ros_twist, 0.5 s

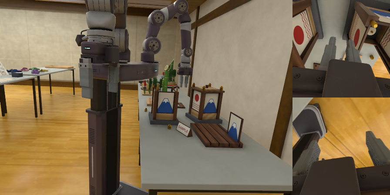R 238 -500 349, 0 0 -100, 0 -100 0, 94. L 248 342 267, 0 2 -100, -87 -49 -1, 23. Base. Camera 556 -877 443, -42 88 -22, 89 44 5

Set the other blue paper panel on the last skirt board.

right_twist: {linear: {x: 0.002, y: 0.001, z: 0.000}, angular: {x: 0.00, y: 0.00, z: 0.00}}
right_gripper: {position: 0.094}
left_twist: {linear: {x: 0.221, y: -0.076, z: -0.048}, angular: {x: 0.00, y: 0.00, z: 0.00}}
left_gripper: {position: 0.027}
cmd_vel: {linear: {x: 0.000, y: 0.000}, angular: {z: 0.000}}
